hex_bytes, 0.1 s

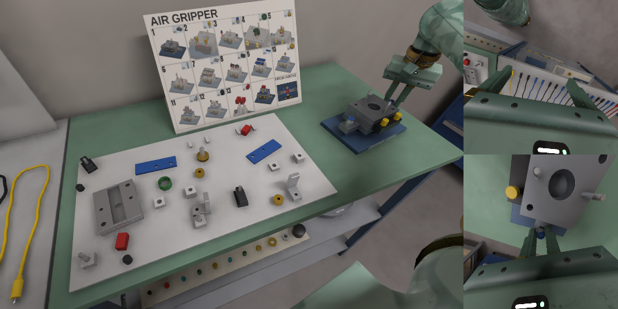R 456 393 543, -1 100 1, -86 -1 51, 18. L -447 194 -116, 0 100 0, -88 0 -48, 110. Base. Head -29 49. Camera 1317, 0 75 66, 100 0 0

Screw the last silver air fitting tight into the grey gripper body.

8097F98008027FEA7BFF6800800800800800800000800800800800800
